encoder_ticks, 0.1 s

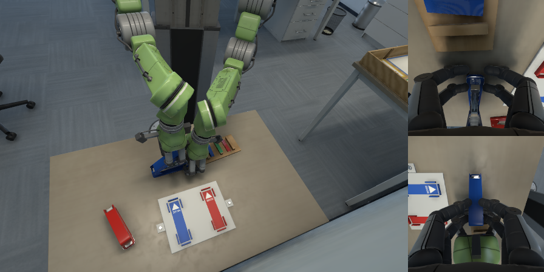R joints -16 -26 75 53 133 128 -43, 450 -98 96, 0 -3 -100, -97 -24 0, 10, tips 19 -14 145, 18 12 144, -18 19 146, -18 -20 146. L joints -28 -5 27 76 155 107 8, 438 -42 5, 6 -23 -97, 97 24 1, 23, tips 18 20 130, 18 -19 130, -18 -20 131, -18 20 131. Torso joints 748. Base. Camera 782 -106 669, -56 17 -81, 15 98 11
1863,1752,2902,2649,3557,3502,1554,10,19,-14,145,18,12,144,-18,19,146,-18,-20,146,1726,1987,2356,2915,3817,3269,2144,23,18,20,130,18,-19,130,-18,-20,131,-18,20,131,748,0,0,2048

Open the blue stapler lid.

1862,1752,2901,2649,3557,3502,1554,0,19,12,130,18,-23,120,-18,-23,120,-18,23,119,1725,1988,2352,2910,3816,3266,2146,23,18,20,130,18,-19,130,-18,-25,134,-18,21,133,748,0,0,2048
